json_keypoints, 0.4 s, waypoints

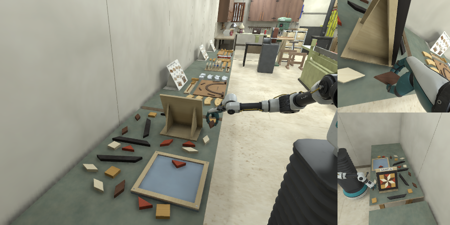R 401 -646 79, 0 -1 -100, 78 -62 1, 36, tips 15 20 124, 24 71 125, 7 71 125, -10 42 56, -22 41 51. Base. Camera 587 611 745, 8 -90 -43, -99 -10 1
{"arm": {"points": [400.9, -645.1, 199.0, 379.1, -628.9, 78.9, 422.6, -663.7, 79.2], "thumb": [15.1, 20.1, 124.3], "index": [23.5, 70.6, 125.4], "middle": [6.6, 71.0, 124.8], "ring": [-9.6, 41.7, 56.0], "little": [-21.7, 41.5, 50.8]}, "base": [0.0, 0.0, 0.000]}

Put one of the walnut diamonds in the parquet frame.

{"arm": {"points": [426.1, -543.7, 203.1, 408.4, -533.0, 83.1, 443.8, -554.7, 83.1], "thumb": [16.1, 33.4, 121.2], "index": [22.9, 63.7, 123.4], "middle": [6.3, 65.2, 123.1], "ring": [-10.1, 42.7, 55.6], "little": [-21.4, 41.5, 50.7]}, "base": [0.0, 0.1, 0.000]}
